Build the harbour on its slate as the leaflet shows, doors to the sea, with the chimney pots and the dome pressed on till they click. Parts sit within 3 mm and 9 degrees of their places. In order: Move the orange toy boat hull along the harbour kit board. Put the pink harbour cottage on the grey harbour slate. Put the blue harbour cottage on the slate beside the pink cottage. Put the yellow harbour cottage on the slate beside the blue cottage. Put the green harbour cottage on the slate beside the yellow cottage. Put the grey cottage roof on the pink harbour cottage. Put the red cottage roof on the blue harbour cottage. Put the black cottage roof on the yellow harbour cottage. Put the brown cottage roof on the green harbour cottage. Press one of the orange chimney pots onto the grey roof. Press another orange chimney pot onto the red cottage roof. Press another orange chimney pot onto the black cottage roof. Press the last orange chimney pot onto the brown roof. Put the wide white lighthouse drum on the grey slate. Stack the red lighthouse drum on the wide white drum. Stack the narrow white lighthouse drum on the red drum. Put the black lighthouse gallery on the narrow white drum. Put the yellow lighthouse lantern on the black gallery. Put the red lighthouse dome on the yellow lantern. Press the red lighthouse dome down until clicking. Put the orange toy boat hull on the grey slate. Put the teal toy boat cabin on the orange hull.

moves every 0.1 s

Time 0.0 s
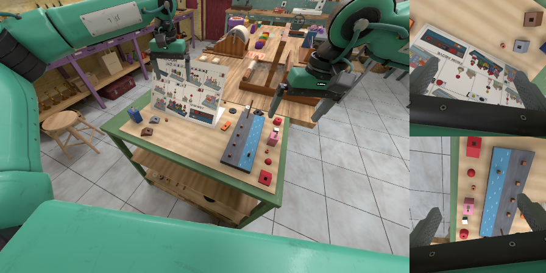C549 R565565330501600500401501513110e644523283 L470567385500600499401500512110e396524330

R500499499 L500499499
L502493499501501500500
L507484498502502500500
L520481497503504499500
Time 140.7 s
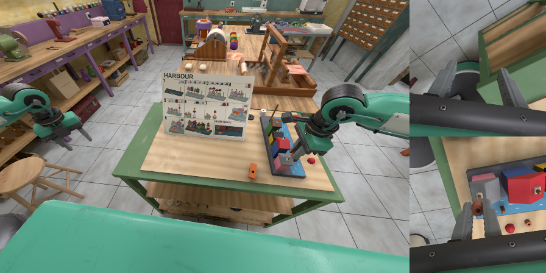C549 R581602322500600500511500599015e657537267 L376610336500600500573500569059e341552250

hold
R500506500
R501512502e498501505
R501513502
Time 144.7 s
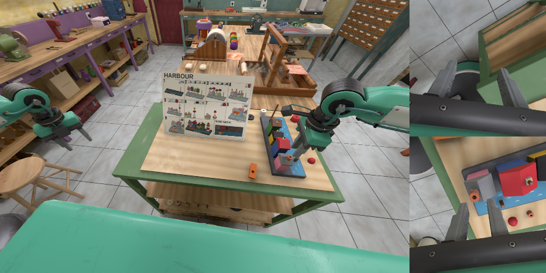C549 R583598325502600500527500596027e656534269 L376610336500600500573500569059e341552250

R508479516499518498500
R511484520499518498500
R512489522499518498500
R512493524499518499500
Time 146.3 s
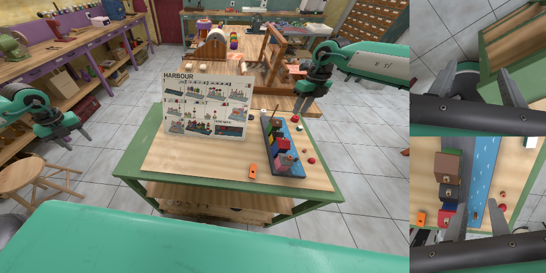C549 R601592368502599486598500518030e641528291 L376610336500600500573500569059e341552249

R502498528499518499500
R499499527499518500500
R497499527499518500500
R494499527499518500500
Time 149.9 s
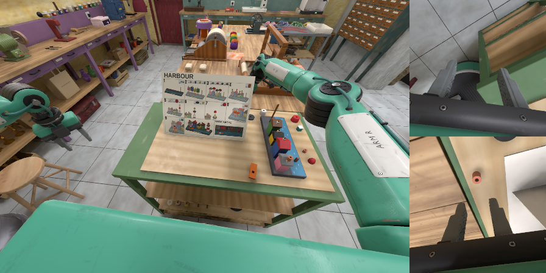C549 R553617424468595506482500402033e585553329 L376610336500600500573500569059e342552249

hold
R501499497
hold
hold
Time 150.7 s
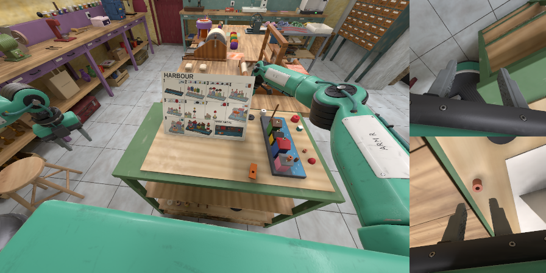C549 R553624424468594510468500405033e589555328 L376610336500600500573500569059e342552249

R500506499
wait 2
R501499498
hold
R501499498
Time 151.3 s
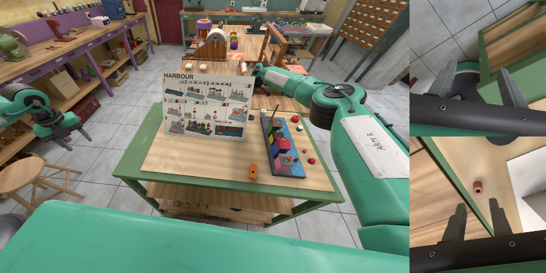C549 R553625424468594511467500405033e589555328 L376611336500600500573500569059e342552249

hold
R500499499
hold
hold
hold
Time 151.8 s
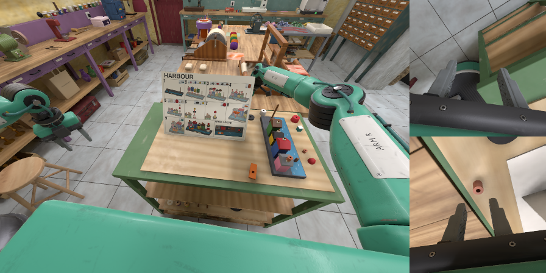C549 R553625425468594511467500405033e588555328 L376611336500600500573500569059e342552249

R502507496
R502514494
R502518495
R501516497
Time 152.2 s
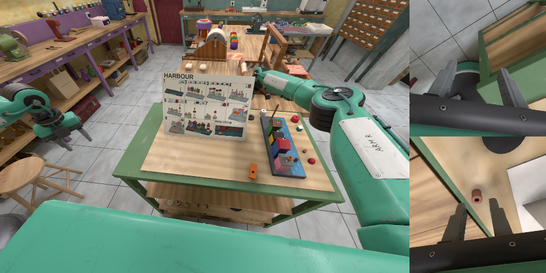C549 R553631423468594511467500405033e589558328 L376610336500600500573500569059e342552249

R500511498
R500506499501500500467
R501503498
R501501498
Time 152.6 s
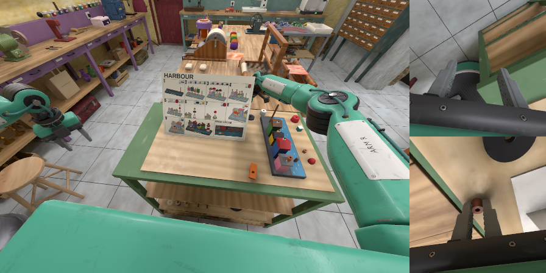C549 R553634423468594512467500405015e589560328 L376611336500600500573500569059e342552249

hold
hold
R501488498500498500500
R501474498500496500500
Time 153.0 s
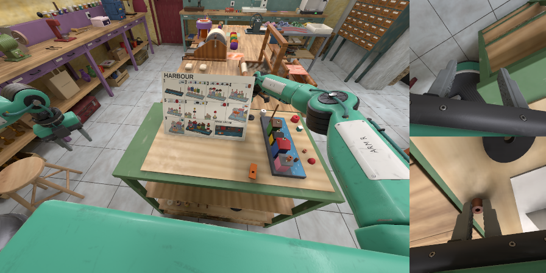C549 R553633423468594511468500405015e589559328 L376611336500600500573500569059e342552249

R503459497500492500500
R505450495500488500500
R509446493500486500500
R512447491500486500500
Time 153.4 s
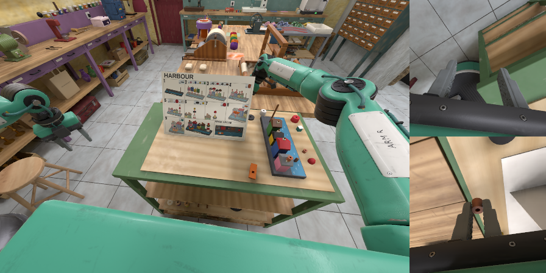C549 R555613422467594506484501401015e590549327 L376611336500600500573500569059e342552249

R519450489500486500500
R526454486500486501500
R534461483500486501500
R541470479500486500500
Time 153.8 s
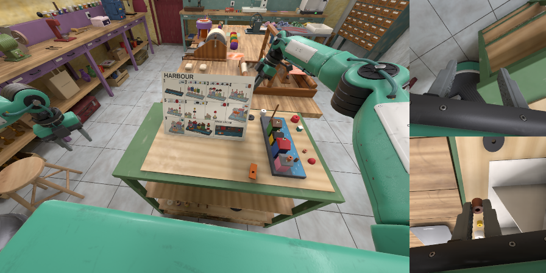C549 R566593417466594499505501400015e596540325 L376611336500600500573500569059e342552249

R546481477500486500500
R548490475500486500500
R548497471500485500500
R546499467500486500500
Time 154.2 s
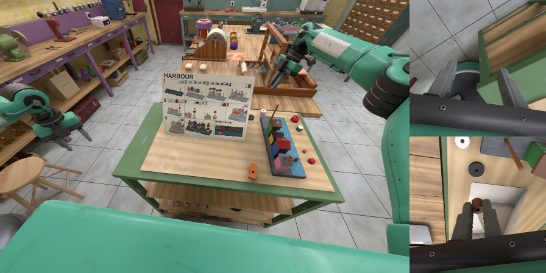C549 R586588407467594492527501404015e611537318 L376610336500600500573500569059e342552249

R539499460499486500500e538492473
R529499453500486500500
R515499447500486500500
R503499444499486500500
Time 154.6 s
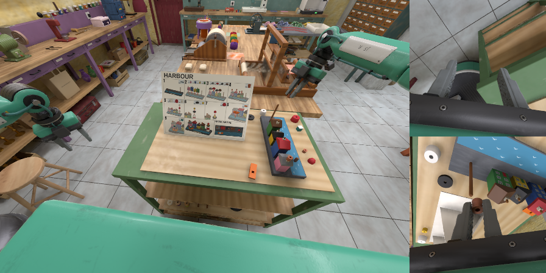C549 R598588388469594485546501411015e630533304 L376610336500600500573500569059e341552249

R492500444499485500500
R485500446499485500500
R480499447499486500500
R478499449500486501500e515495478
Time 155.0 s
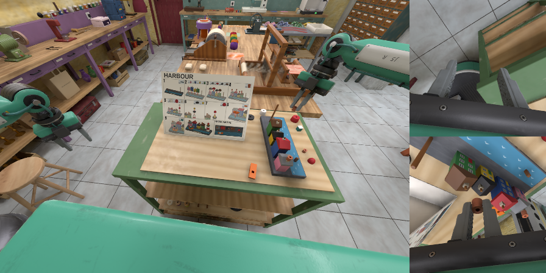C549 R593588365474594479564500423015e642531290 L376610336500600500573500569059e341552249

R478501450500486501500e513497480
R480504454499488500500
R485509465499490500500
R490513477499492500500
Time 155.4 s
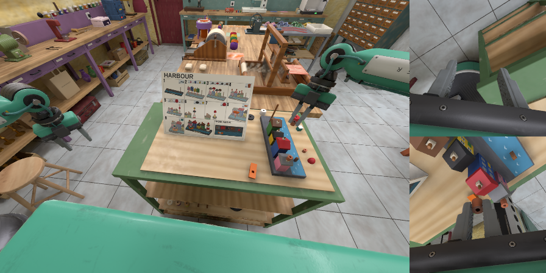C549 R585590347478594474578501437015e648531283 L376610336500600500573500569059e341552250

R495514488499495500500
R498512495
R500508498500499501500
R500505499
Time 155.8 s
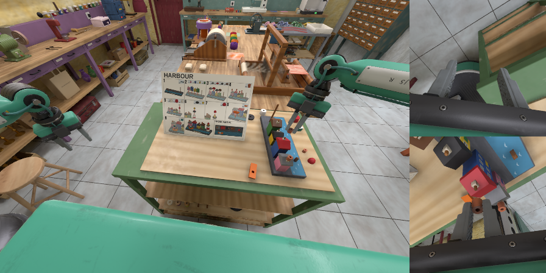C549 R584595344479594472580500441015e648533282 L376610336500600500573500569059e341552249

hold
hold
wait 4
R501500500
hold
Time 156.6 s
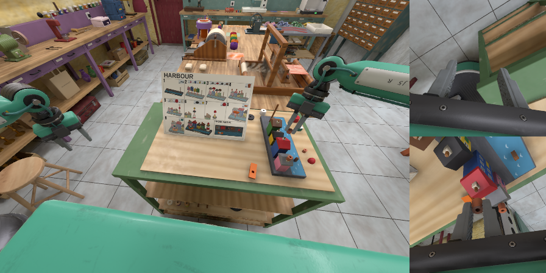C549 R584596344479594472581501441015e648533283 L376610336500600500573500569059e341552249

R500499499
hold
R500500499
R500504498500500499500
R499509496
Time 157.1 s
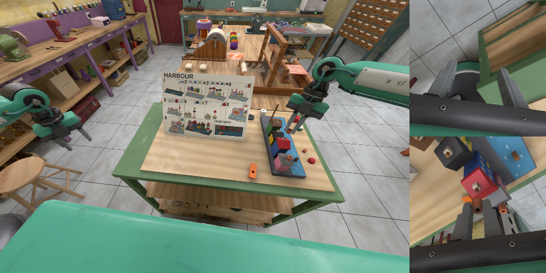C549 R584597344480594472581500441015e648534283 L376610336500600500573500569059e341552249

R499511496
R500511498
R500509499
R500507499
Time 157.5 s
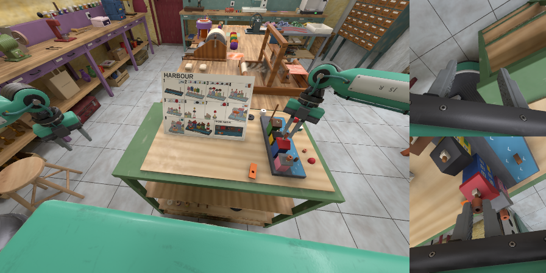C549 R583602344480594472581500441015e648535284 L376610336500600500573500569059e341552249

R500505499
R501504499
hold
hold
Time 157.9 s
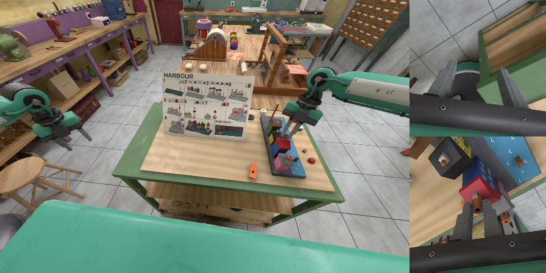C549 R583604344480594472581500441015e648536284 L376610336500600500573500569059e341552249

hold
R500502499
R500504499
R501505499
R501508498
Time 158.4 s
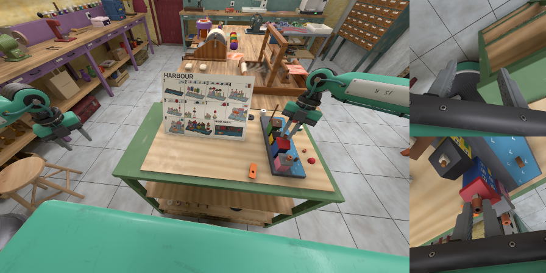C549 R583604344480594472581500441015e648537284 L376610336500600500573500569059e342552250

R501510498
R501511499
hold
hold
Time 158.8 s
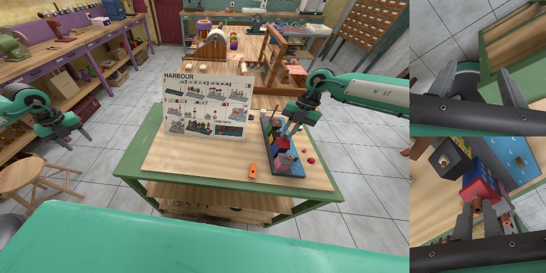C549 R583605344480594472581500441015e648537285 L376610337500600500573500569059e342552250

R500508498e499499501
R500505498
R501502498
R501499498
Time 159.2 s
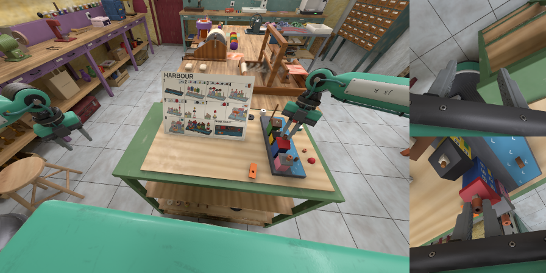C549 R583604344480594472581500441015e648536284 L376610336500600500573500569059e342552250

R500497498
R500495498
hold
R501497499
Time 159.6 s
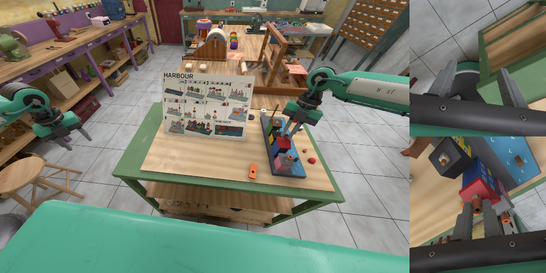C549 R583603343480594472581500441015e648535284 L376610336500600500573500569059e341552249

hold
hold
R500501499
R500503499
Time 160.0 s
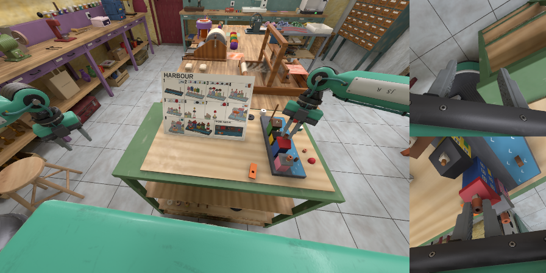C549 R583603343480594472581500441015e648536284 L376610336500600500573500569059e341552249

hold
R501501499500500500512
hold
hold
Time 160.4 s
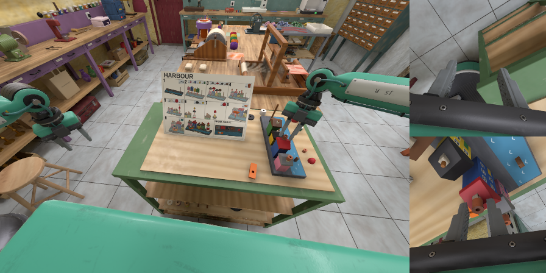C549 R583604344480594472581500441027e648536284 L376610336500600500573500569059e341552249

hold
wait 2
R500491499 L500493492
R501482499501500500500 L498487483
R502480499505500497500 L496489468
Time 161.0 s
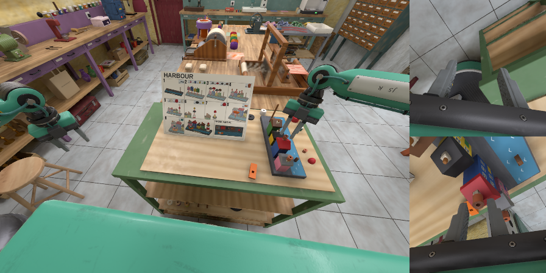C549 R583602343480594472581500441027e648535283 L375608334500600500573500569059e341551245

R502483500509500493500 L495494457
R502483501512500491500 L495500454
R503483502512500491500 L496504459
R503485502511500492500 L498508473
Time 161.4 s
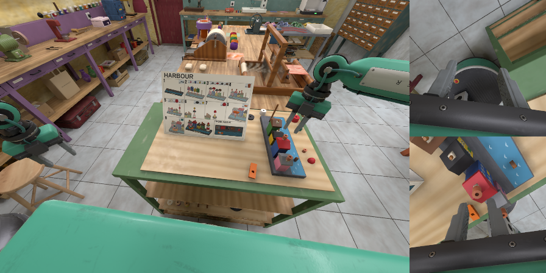C549 R584593345491599488581500441027e649530280 L373607315500600501573500569059e344546227

R502488502510500493500 L499510486
R502494502507500495500 L499506495
R502497501504500497500e499494498
R501499499
